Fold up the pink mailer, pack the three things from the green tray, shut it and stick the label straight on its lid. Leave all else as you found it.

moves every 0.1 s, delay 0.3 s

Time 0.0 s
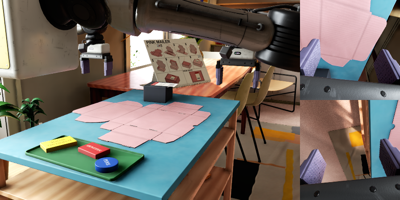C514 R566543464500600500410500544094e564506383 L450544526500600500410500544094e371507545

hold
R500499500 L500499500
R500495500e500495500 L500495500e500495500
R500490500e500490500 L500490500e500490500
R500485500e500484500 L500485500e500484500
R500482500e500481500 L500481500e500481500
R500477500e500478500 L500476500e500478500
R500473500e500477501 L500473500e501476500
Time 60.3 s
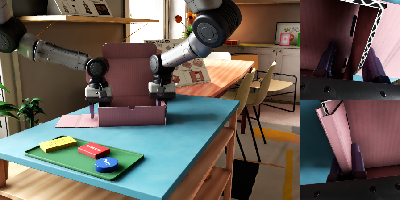C514 R512579515500600500401500489009e545498449 L455582508500600500401500490045e379507507

L499507504
hold
L499504501
L498504501501500500500
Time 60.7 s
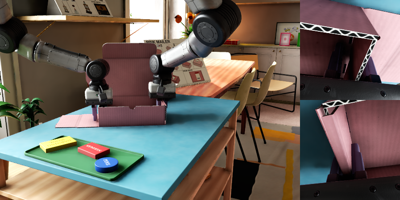C514 R512579515500600500401500489009e545498449 L455584507500600500401500490017e379507506

hold
R500501500500500500523 L498504500501500500483
hold
hold
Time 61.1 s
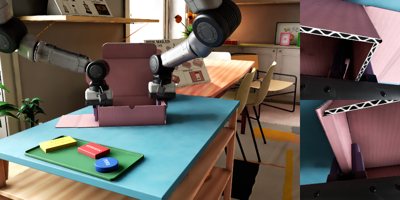C514 R512579515500600500401500489009e545498449 L455584507501600500400501490017e379507506

hold
hold
hold
hold
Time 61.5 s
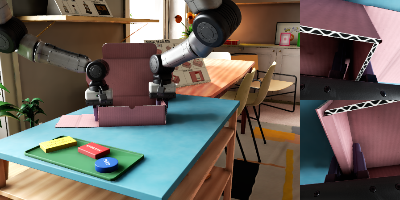C514 R512580515500600500401500489022e545498449 L455584507501600500401501490013e379507506

hold
hold
hold
R501500499500500499500
R505501499501500493500
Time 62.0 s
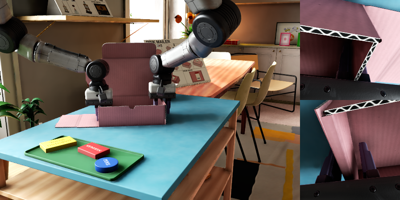C514 R512580515500600500401500489032e545498449 L455584507501600499401500490003e379507506

R508503499501501487500
R509505500502501485500 L498505500
R509507501502500486500 L497506500
R507509500501500490500
R507510499500500494500
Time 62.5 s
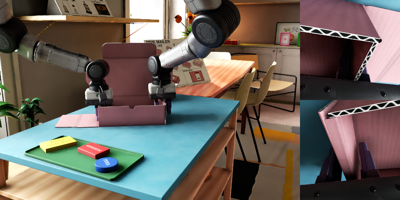C514 R514580515512599501401512490032e543499450 L455584507501600499401500490003e379507506

R507513499
R507516499
R507516499
hold
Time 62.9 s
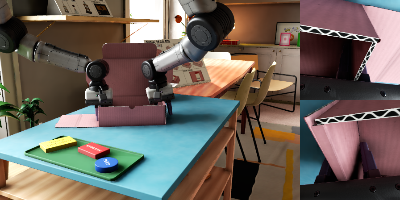C514 R515582515522597503403522490034e541500451 L455584507500600500401500490003e379507506

hold
R501510498499501501500 L498504500501500500540
R496506498499501505500e502499501 L499501500501500500540
R494501498499501511500 L499501500501500500540
R493496498498500515500 L499500500501500500540
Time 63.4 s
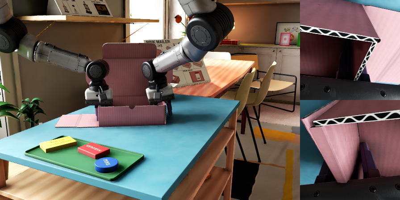C514 R515582515521598503403522490033e541500451 L455584507500600500401500490003e379507506

R494494498498500513500 L499499500501500500540
R496493499499500509500 L500497500501500500532
R498496500 L500493499
L500491499
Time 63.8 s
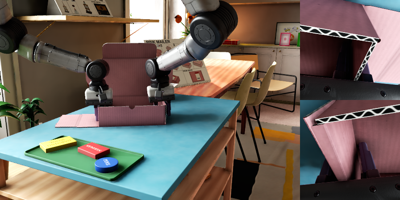C514 R513581515505600500401505490032e545498450 L455584507500600500401500490018e379507506

L500494500
hold
R500500500 L500500500
hold
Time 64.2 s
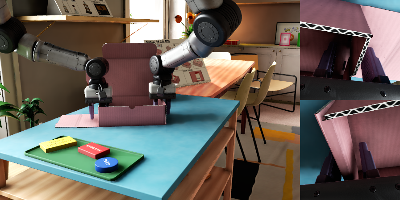C514 R512580515500600500401500490032e545497450 L455581507500600501401500490045e378507507

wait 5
R500501499
hold
hold
hold
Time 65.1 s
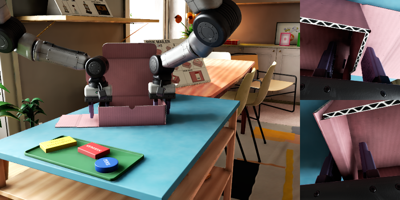C514 R512580515500600500401500490032e545497449 L455581507500600501401500490045e378507507

hold
Le503495511
Le505490519
Le507487522
Le506488517
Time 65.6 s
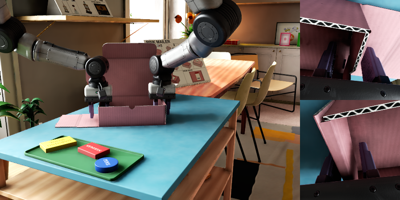C514 R512580514500600500401500490032e545498449 L455581507500600501401500490045e378506508

hold
hold
hold
R500500500500500500468 L500487499
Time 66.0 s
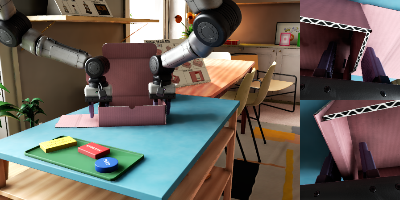C514 R512580515500600500401500490032e545497449 L455581507500600501401500490045e380502515

L500472497
L495458495e487491515
L487455493499500500500e481489517
L469467492
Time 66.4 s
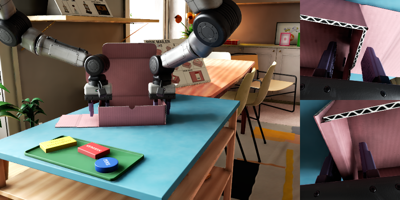C514 R512580514500600500401500490032e545497449 L455575506500600501401500490045e379501517

L452486492
L441502494
L440509496e447492497
R500500501500497500500 L443513490500497501500e450493492
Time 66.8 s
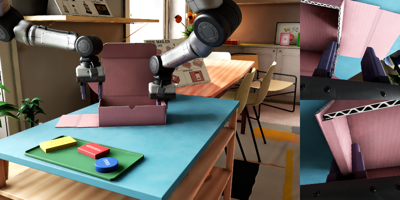C514 R512580515500600500401500490009e545497449 L444562503501600500401501490045e366498521

R501500502500493500500 L447516482500494501500e455496484
R501501502500490500500 L454524470499491500500e462503474
R501501501500490500500 L464530465499490500500e473508470
R501500501500490500500 L481533465500490500500e490514471
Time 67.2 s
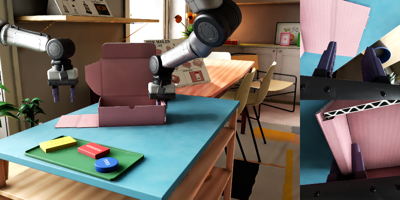C514 R512580515500600500401500485009e546497450 L420567499500600500401500486045e344495517

R501500501500491500500 L497531471500492500500
L504520483500495500500
hold
hold
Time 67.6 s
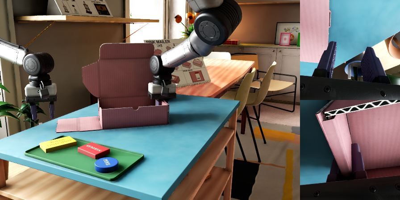C514 R512580516500600500404500472009e547496452 L410580486500600499404500472045e338500506

hold
L501507501
L502513503500501500500
L505511503
